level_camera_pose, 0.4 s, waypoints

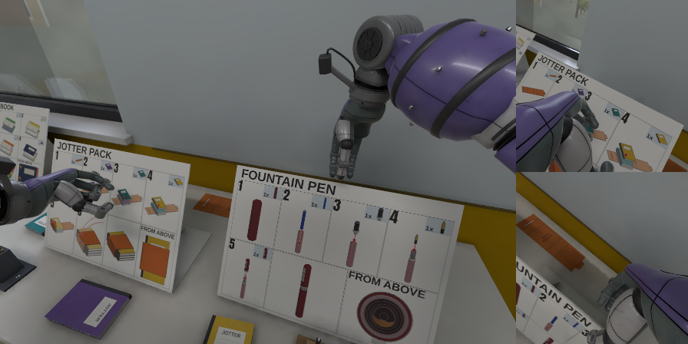R 157 244 385, -16 87 -47, 17 50 85, 36, tips 15 21 124, 21 73 125, 4 73 125, -12 73 122. L -291 297 370, 69 64 34, 45 0 -89, 34, tips 15 -13 109, 15 -80 110, 6 -44 74, -10 -41 66. Base. Head 19 33. Camera 528, 0 54 84, 100 0 0
R539561346484587453517550585036t500500500i500500500m500500500r500500500 L427574342569564534545500411034t500500500i500500500m500500500r500500500 B500500500 E500500

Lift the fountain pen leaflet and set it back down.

R537573339484587453517550585036i500499500 L427574342568564534545500411034m500500499r500501500
